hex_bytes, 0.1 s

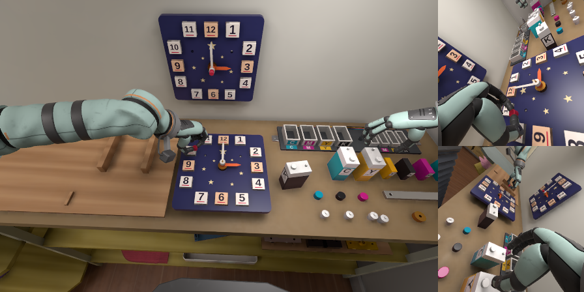R 385 390 302, 0 100 0, -89 0 45, 50, tips 12 8 104, 18 71 105, 3 71 105. L -67 440 332, 0 100 0, -75 0 -66, 3, tips 15 -28 90, 16 -48 92, 6 -38 53. Base. Head 3 44. Camera 542, -1 79 61, 100 1 0

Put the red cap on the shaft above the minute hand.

8008008008008008006248008008008008008008008008008C27748047F37F588BFFF800800800800800800800800800800800800800800
